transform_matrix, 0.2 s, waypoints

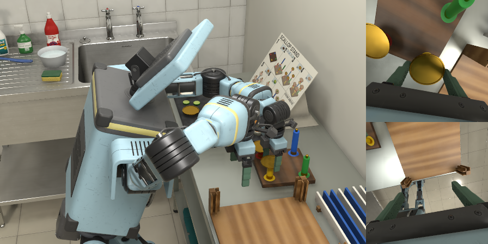R 333 -274 1190, 0 0 -100, 0 -100 0, 110. L 534 -29 998, 0 0 -100, 13 -99 0, 75. Base. Camera -22 -1336 2092, 15 82 -55, 98 -19 -1
right matrix: 1.000 0.001 0.000 0.333 0.001 -1.000 -0.001 -0.274 0.000 0.001 -1.000 1.190; gripper: 0.110
left matrix: 0.992 0.129 0.000 0.534 0.129 -0.992 -0.002 -0.029 0.000 0.002 -1.000 0.998; gripper: 0.075
base: 0.000 0.000 0.000

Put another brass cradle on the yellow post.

right matrix: 1.000 0.000 0.001 0.333 0.000 -1.000 0.000 -0.274 0.001 0.000 -1.000 1.190
left matrix: 0.991 0.133 0.005 0.534 0.133 -0.991 -0.005 -0.029 0.004 0.006 -1.000 0.995; gripper: 0.069
